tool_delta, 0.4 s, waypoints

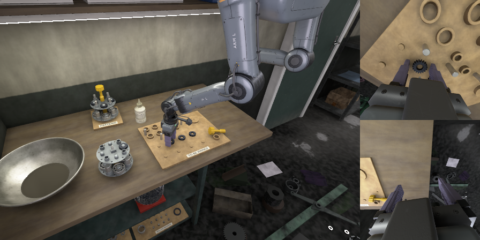R 360 517 1098, 0 100 0, 77 0 64, 94. L -21 672 730, 1 100 0, 35 0 94, 53. Base. Camera 1519, 2 60 80, 100 -4 0

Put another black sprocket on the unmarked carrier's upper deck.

R500500500 L500501499501500500448 B500500500
